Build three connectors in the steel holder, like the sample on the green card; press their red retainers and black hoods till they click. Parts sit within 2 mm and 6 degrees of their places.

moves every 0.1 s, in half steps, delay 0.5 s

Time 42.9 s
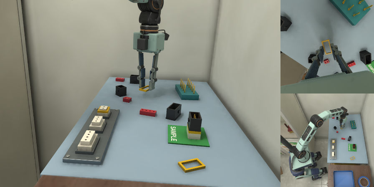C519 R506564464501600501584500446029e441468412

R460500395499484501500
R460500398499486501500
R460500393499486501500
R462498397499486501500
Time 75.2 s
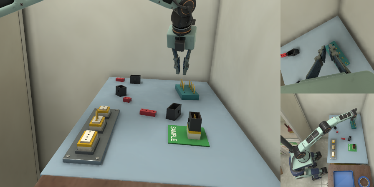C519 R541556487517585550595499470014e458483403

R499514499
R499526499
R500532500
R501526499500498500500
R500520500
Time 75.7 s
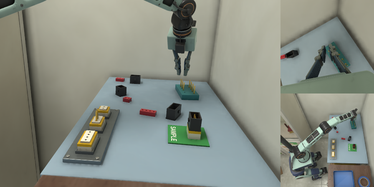C519 R542556487517584551595499469014e458483403

R500514500
hold
hold
R500500500500500500486
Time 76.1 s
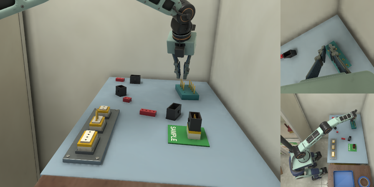C519 R542561487517584551595499469014e458484403

hold
hold
hold
hold
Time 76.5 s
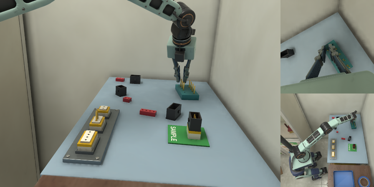C519 R542564487517584551595499470014e459486403

hold
hold
hold
R499478499
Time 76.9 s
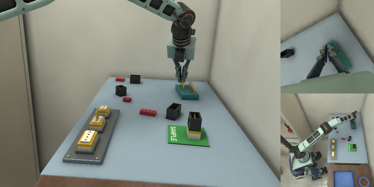C519 R542564487517584551595499470003e459486403

R494458494500498500500
R477448472500496500500
R460454446500494500500
R443464421500492500500
R429482407499492501500e455406432
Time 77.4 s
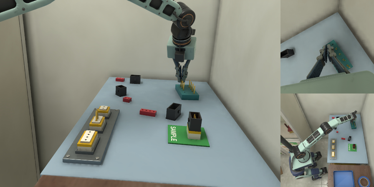C519 R542564487517584551595500470003e459486403

R422494400497492503500e452416432
R422498400497492503500e453430431
R425502400500492503500e455442432
R426502401500492503500e453450436
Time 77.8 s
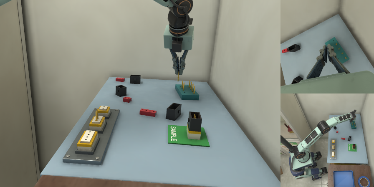C519 R536553479516584552596498472003e455474397

R425500400499492504500
R425500403497492503500
R425502403499490501500
R425500400500490503500
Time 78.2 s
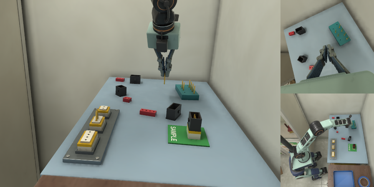C519 R520552458514584552597498477003e445455381

R426500401500492503500
R425500403500492503500
R425502403499492501500
R429502407499492501500
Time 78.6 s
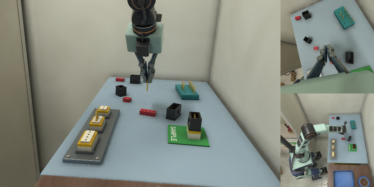C519 R504552436511584553598498483003e433444368

R440504421500492503500
R452508435500492503500
R466514452500492503500
R479514468499494501500
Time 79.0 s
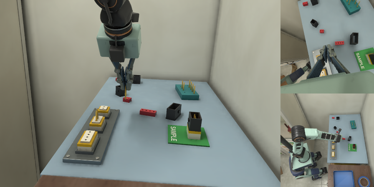C519 R487552415508584553599498488003e419437360

R490510484
hold
hold
R501500501
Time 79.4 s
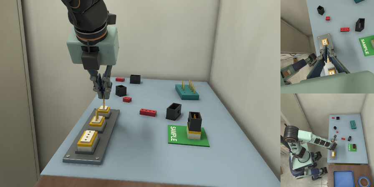C519 R475554398505584554600498493003e408434358

hold
hold
R500506500
R500510500
